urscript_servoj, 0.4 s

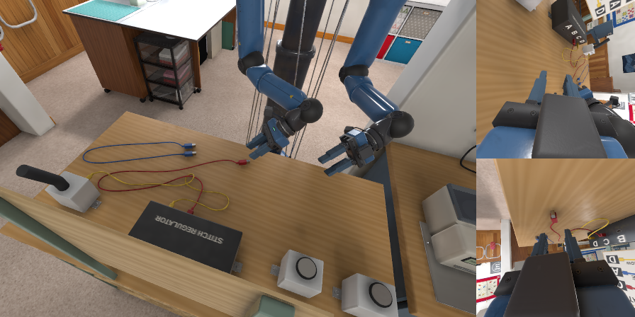R joints -41 4 93 -45 -109 -81, 426 -111 67, 26 -67 -70, 93 36 0, 36. L joints 11 -6 107 58 -77 -16, 500 109 137, 47 -75 -46, -30 -63 72, 36. Torso joints 795. Base. Camera 940 -109 632, -64 -6 -77, -17 98 6
servoj([-0.7203, 0.0768, 1.6175, -0.7928, -1.9083, -1.4082]) # right
rq_move(158) # right
servoj([0.1916, -0.0975, 1.8655, 1.0139, -1.3440, -0.2766]) # left
rq_move(158) # left
set_torso([0.795])
set_base([0.000, 0.000, 0.0000])

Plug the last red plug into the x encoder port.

servoj([-0.6932, 0.0750, 1.4943, -0.7711, -1.8019, -1.3371]) # right
set_base([0.000, 0.000, 0.0001])
